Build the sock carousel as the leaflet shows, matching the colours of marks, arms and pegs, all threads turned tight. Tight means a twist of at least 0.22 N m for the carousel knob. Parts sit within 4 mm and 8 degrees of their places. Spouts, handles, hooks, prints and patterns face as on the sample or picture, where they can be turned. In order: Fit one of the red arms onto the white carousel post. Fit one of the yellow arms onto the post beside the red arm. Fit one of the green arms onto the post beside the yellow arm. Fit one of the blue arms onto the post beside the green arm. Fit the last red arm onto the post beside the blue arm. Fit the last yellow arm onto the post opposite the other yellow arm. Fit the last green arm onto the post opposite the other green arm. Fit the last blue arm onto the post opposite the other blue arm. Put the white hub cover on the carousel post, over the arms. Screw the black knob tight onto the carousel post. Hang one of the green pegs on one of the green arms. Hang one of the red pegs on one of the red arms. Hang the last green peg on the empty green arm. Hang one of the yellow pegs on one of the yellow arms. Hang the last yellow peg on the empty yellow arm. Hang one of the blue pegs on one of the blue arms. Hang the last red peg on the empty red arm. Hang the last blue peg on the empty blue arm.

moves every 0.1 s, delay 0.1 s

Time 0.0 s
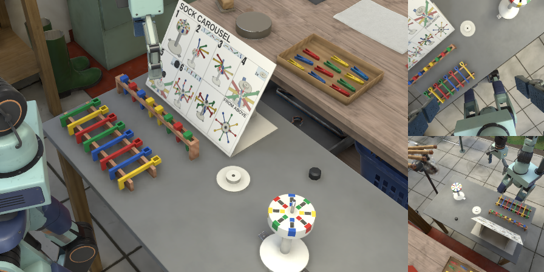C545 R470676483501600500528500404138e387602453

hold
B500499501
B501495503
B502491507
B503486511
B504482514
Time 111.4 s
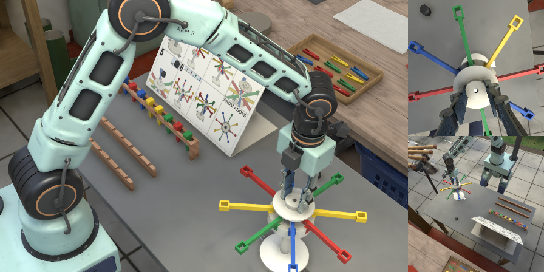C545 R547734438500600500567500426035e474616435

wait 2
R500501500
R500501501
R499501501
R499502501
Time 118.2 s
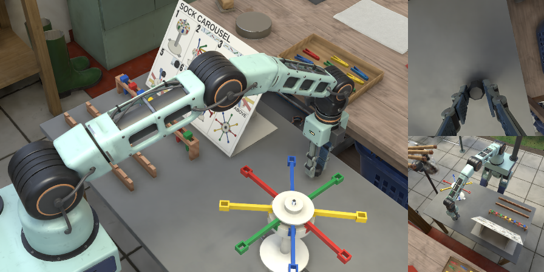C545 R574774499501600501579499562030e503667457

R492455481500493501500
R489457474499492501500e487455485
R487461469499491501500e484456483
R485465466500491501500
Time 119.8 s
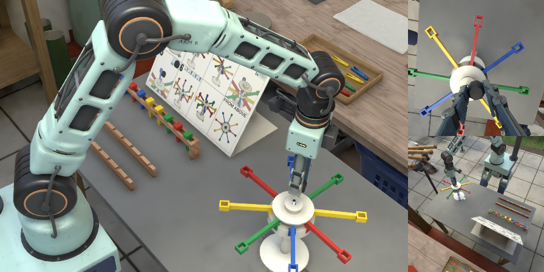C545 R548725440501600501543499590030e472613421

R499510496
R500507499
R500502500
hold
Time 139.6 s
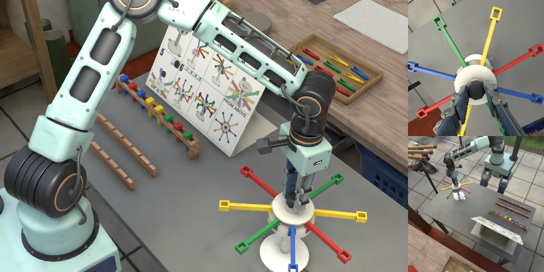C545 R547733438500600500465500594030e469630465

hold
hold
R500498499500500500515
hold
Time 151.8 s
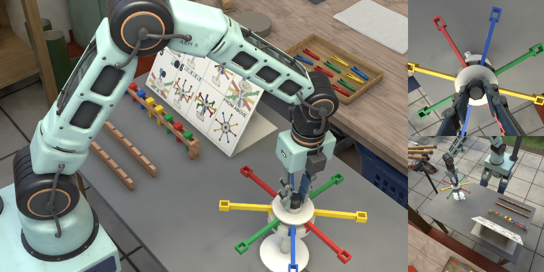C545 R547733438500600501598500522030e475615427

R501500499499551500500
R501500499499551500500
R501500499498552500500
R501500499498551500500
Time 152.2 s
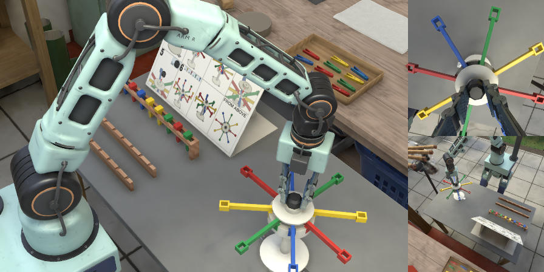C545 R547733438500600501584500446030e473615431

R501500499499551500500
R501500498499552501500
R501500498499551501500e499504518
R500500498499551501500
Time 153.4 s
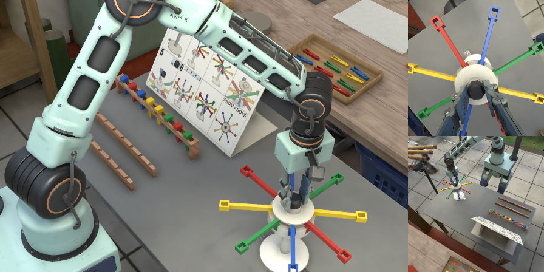C545 R547733437501600500402501479030e470621450

R499499499500551501500
R499499500500548501500
R499499500500530501500
R500499500500510501500
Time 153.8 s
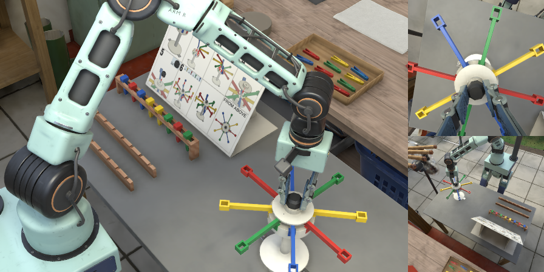C545 R547733437501600500409501541030e470625457

hold
hold
hold
hold
hold
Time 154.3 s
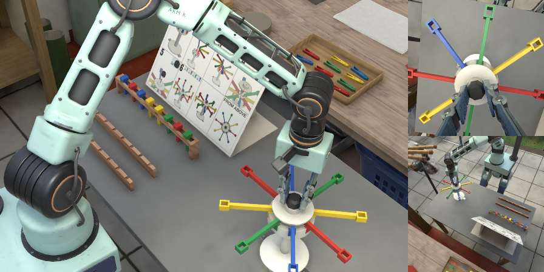C545 R547733437501600500410501543030e470625458

R500498500
hold
hold
R500498500500500501514
hold
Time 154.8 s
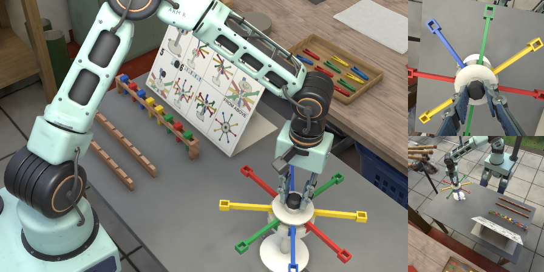C545 R547733437501600500410501543030e470625457

hold
hold
hold
hold
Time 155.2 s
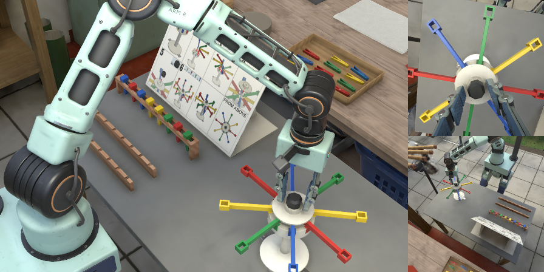C545 R547733437500600500410500543044e470625457

R499500499500488500500
R500500499500467500500
R500500499500453500500
R500501500500450501500
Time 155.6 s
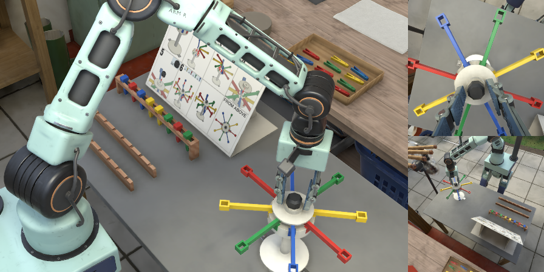C545 R547733437500600500401500512044e470622453

R500501500500448501500
R501500500501449500500
R501499500501448500500
R500500500500449500500
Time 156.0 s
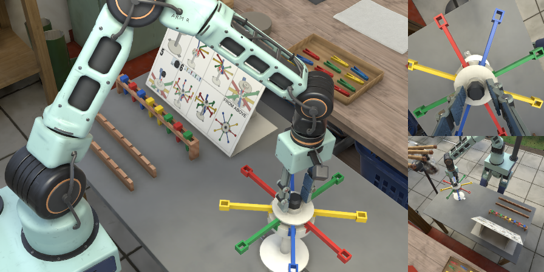C545 R547733437500600500422500438044e471619445

R501500501500449500500e502496488
R500500501501449501500
R500500500501448501500
R500500500500449500500
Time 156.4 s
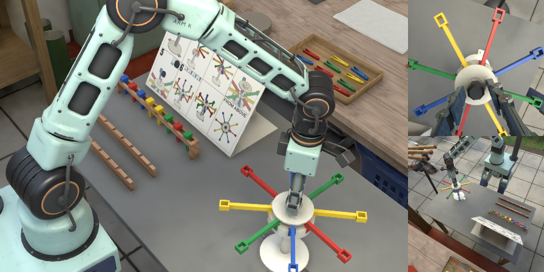C545 R547733437500600500489500401044e473617439

R500500501500448500500
R500500501501449500500
R501500500501449500500
R500500500500449500500
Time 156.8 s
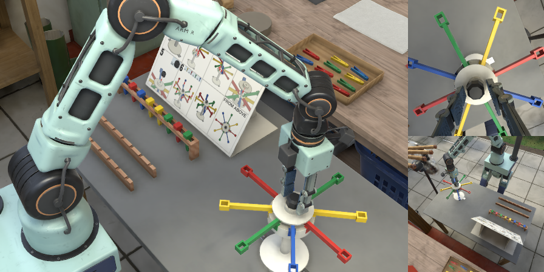C545 R547733438500600500562500422044e474616433

R500500501500449500500e501499492
R499500501501449500500
R499500500501449500500
R500500500500449500500
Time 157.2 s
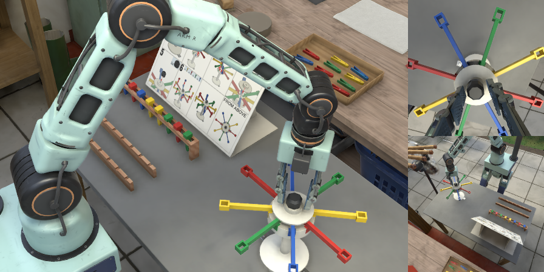C545 R547733438500600501599500488044e474615428

R500500500500448500500
R499500501500448500500
R499500500501449500500
R499500500501449501500
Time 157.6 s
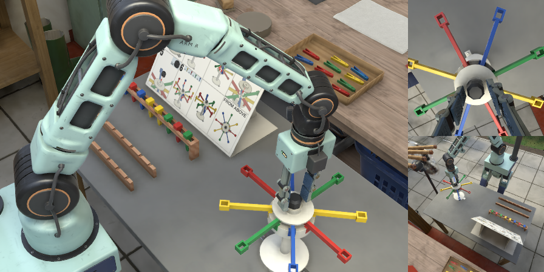C545 R547733438500600500578500563044e475615423

R500500499500461500500
R500501500500481500500
hold
R500500500500500500500
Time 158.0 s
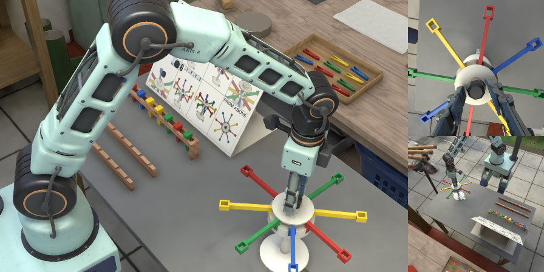C545 R547733438500600500542500591044e476615421

hold
R500500500500500500460
R500500500500500500460
R500500500500500500460
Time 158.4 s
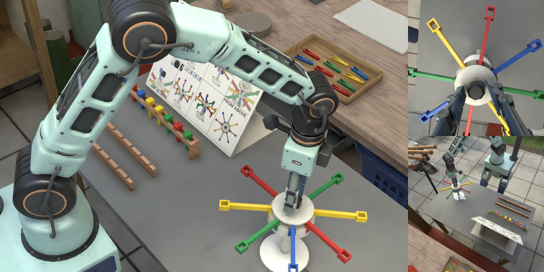C545 R547733438500600500542500591040e476615421

R500500500500500500466
hold
hold
R500500500500513500500
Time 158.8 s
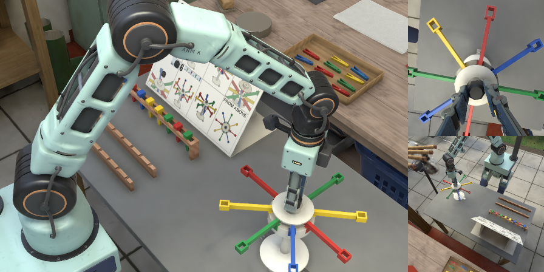C545 R547733438500600500542500591031e476615421

R500500500500534500500
R501500500500548500500
R501500500499554500500e497501515
R501500500499555500500
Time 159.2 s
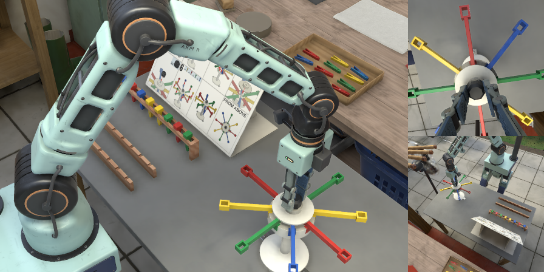C545 R547733438500600500583500556030e475615425

R501500500499553500500
R501500499499553500500
R501500499499554500500
R501500499499554500500
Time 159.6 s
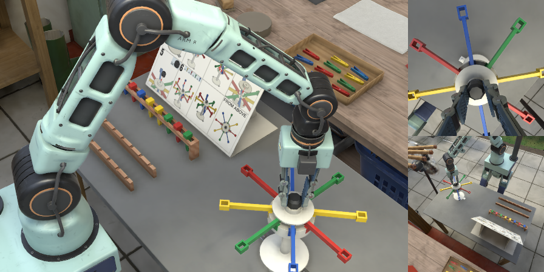C545 R547733438500600501598500478030e474615430

R501500499499554500500
R501500499499554501500
R501500499499553501500
R501500498499553501500e499504518
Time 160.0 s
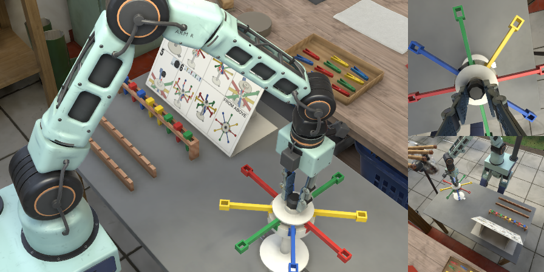C545 R547733438501600501550501414030e473616435

R501499498499554501500
R500499498499543501500
R500499498499520501500
hold
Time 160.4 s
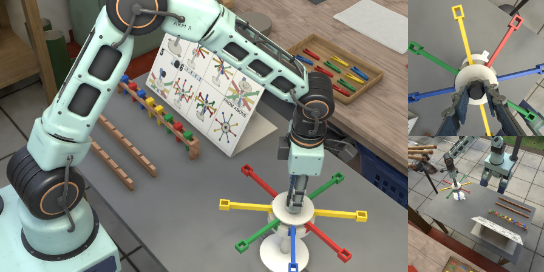C545 R547733438501600501485501401030e472617440

hold
hold
R500499498499523501500
R500499498499542501500
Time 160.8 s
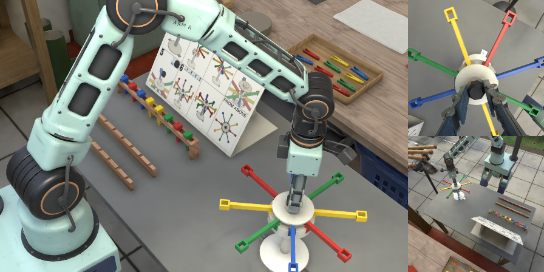C545 R547733438501600501478501402030e472617441

R500499498499530501500
hold
hold
hold
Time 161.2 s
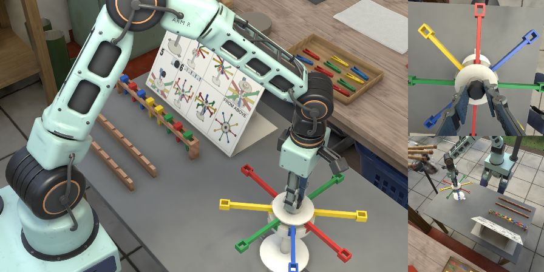C545 R547733438501600501446501416030e472618443

R500499498499501501515
hold
R500500499
hold
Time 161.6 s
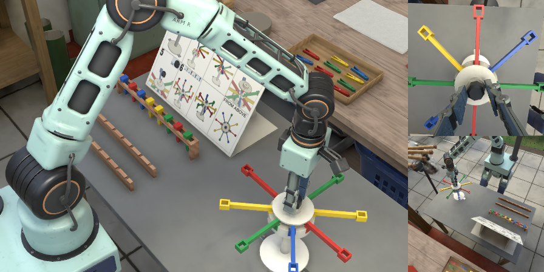C545 R547733437500600500445500416046e472618443

R500497501
R499491500
R498485501
R497480504
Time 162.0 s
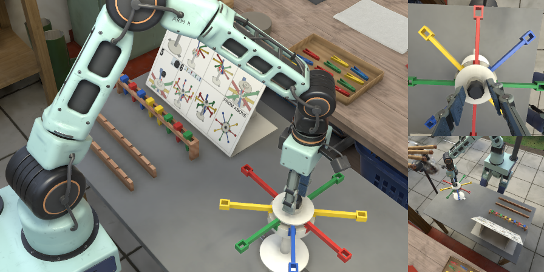C545 R547730437500600500445500416045e470617443

R493481512
R484490524500501500500
R477499534500502500500
R473506539500503500500
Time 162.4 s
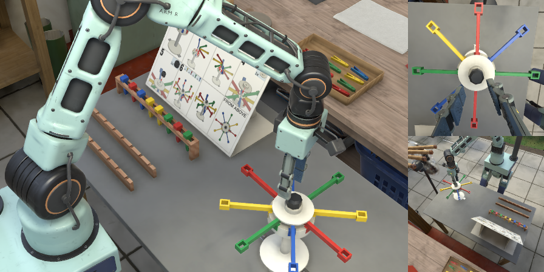C545 R542724445500600500444500417045e463614443

R471510541500504500500
R471512542500505500500
R471512542500505500500e483501515
R471513541500505500500
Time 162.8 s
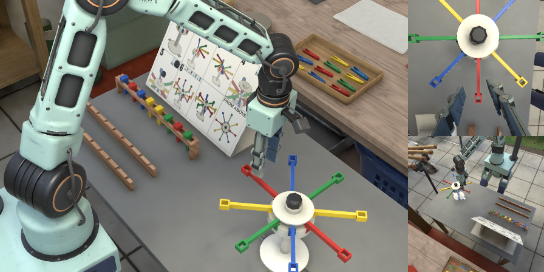C545 R529729463501600500439500421045e455613449

R472513541500505500500
R472512541500505501500
R472512541500504501500
R471512541501504500500
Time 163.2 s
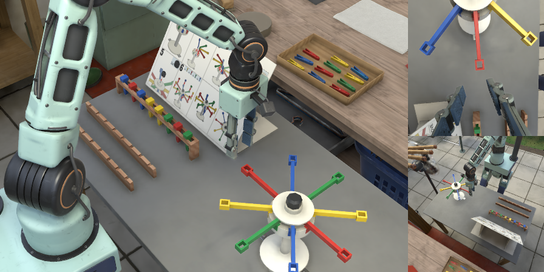C545 R516734481500600499433499425045e449615455

R471512542501505500500
R472512541500505500500
R472513542500505500500
R471514541501505500500
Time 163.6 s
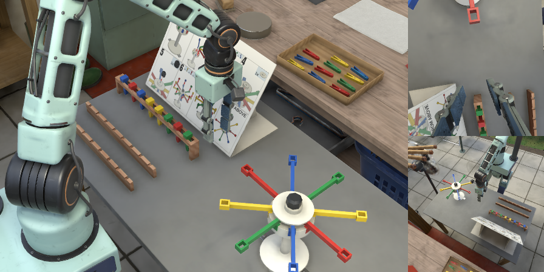C545 R504740499500600499428499431045e443618464

R473517539501504500500
R474521538500504500500
R477527533500504500500e489520525
R484531523e494520522
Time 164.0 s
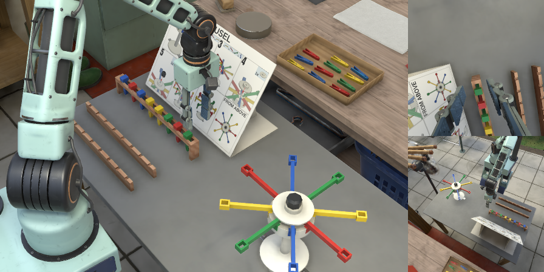C545 R491748517500600499424499436045e437626474

R491528513
R497521505501500500500
R500512501
hold
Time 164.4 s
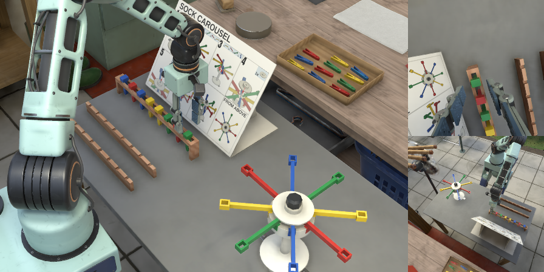C545 R488759522500600499423500437045e438631479

hold
R500500500
hold
hold
hold
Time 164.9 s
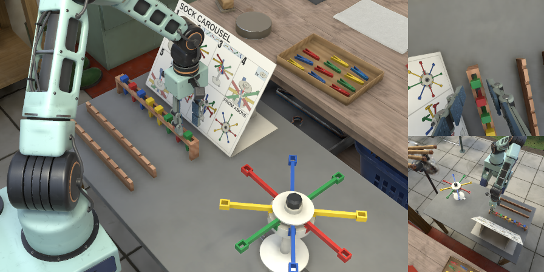C545 R488760521500600500423500437045e438631479

R500501500
hold
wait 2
R500503499
R500508499
